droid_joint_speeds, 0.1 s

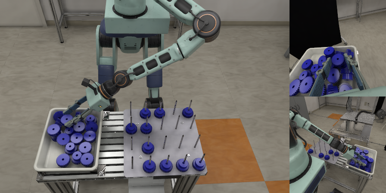R joints -52 99 -48 123 -10 -9 130, 392 -252 73, 21 -79 -57, -96 -26 0, 49. Torso joints 346. Base. Camera 958 -6 871, -64 6 -76, 5 100 4

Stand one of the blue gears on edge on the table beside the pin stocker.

[0.16, -0.32, -0.11, 0.25, -0.31, -0.28, -0.30, 0.71, 0.003, 0.000, 0.000, 0.00]
